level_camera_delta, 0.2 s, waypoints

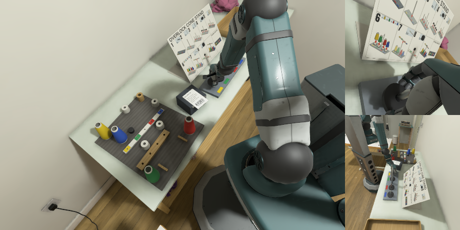R 137 768 712, -4 100 2, -4 -2 100, 54, tips 15 11 124, 21 80 125, 4 79 125. Base. Camera 1636, -10 83 54, 99 11 0

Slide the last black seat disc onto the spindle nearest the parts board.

R500523500500500500485t500503500i500499500m500499500 B500500500
